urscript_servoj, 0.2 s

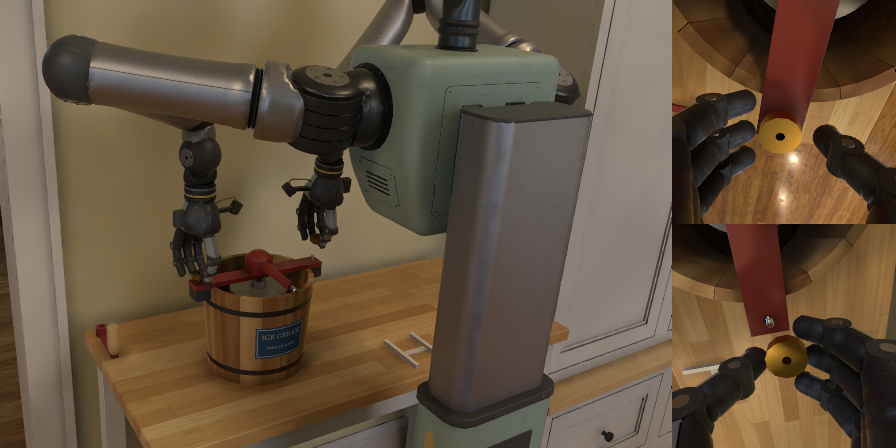R joints 123 -7 -127 121 -45 2 -147, 388 26 262, 15 0 -99, 99 -4 15, 25, tips 0 -20 146, 23 15 146, 0 22 147, -23 14 146. L joints 107 62 -124 130 -71 -7 163, 380 300 234, 0 1 -100, -99 -13 0, 40, tips 0 30 145, 23 -28 146, 0 -28 147, -23 -28 147. Torso joints 852. Base. Camera -790 783 806, 78 -53 -35, -54 -84 6
servoj([2.1395, -0.1194, -2.2138, 2.1046, -0.7782, 0.0411, -2.5663]) # right
rq_move(205) # right
set_thumb([0.000, -0.020, 0.146]) # right
set_index([0.023, 0.015, 0.146]) # right
set_middle([0.000, 0.022, 0.147]) # right
set_ring([-0.023, 0.014, 0.146]) # right
servoj([1.8592, 1.0765, -2.1597, 2.2746, -1.2376, -0.1139, 2.8421]) # left
rq_move(174) # left
set_thumb([0.000, 0.030, 0.145]) # left
set_index([0.023, -0.028, 0.146]) # left
set_middle([0.000, -0.028, 0.147]) # left
set_ring([-0.023, -0.028, 0.147]) # left
set_torso([0.852])
set_base([0.000, 0.000, 0.0000])

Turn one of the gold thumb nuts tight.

servoj([2.1109, -0.1033, -2.2155, 2.0506, -0.7575, 0.1278, -2.6167]) # right
rq_move(237) # right
set_thumb([0.000, -0.014, 0.144]) # right
set_index([0.023, 0.015, 0.145]) # right
set_middle([0.000, 0.012, 0.144]) # right
set_ring([-0.023, 0.014, 0.145]) # right
servoj([1.8587, 1.0750, -2.1595, 2.2730, -1.2373, -0.1131, 2.8421]) # left
rq_move(173) # left
set_index([0.023, -0.027, 0.146]) # left
set_middle([0.000, -0.029, 0.146]) # left
set_ring([-0.023, -0.027, 0.146]) # left
set_base([0.000, 0.000, 0.0001])
